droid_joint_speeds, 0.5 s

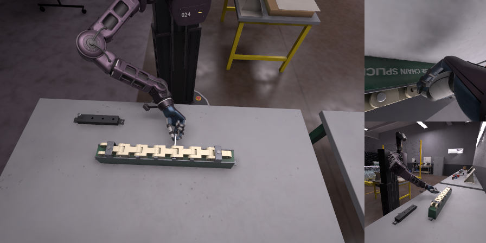R joints 69 56 -113 111 -26 -48 -17, 545 -204 75, 97 -25 4, 21 68 -70, 0, tips 13 33 104, 20 41 105, 5 48 105, -9 34 51, -18 33 47. Torso joints 718. Base. Camera 866 -295 739, -49 18 -86, 30 95 3

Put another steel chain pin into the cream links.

[0.01, -0.02, 0.02, -0.08, 0.01, 0.07, 0.02, 1.00, 0.000, 0.000, 0.000, 0.000, 0.000, 0.000, 0.000, 0.000, 0.000, 0.000, 0.000, 0.000, 0.000, 0.000, 0.000, 0.000, 0.000, 0.000, 0.000]
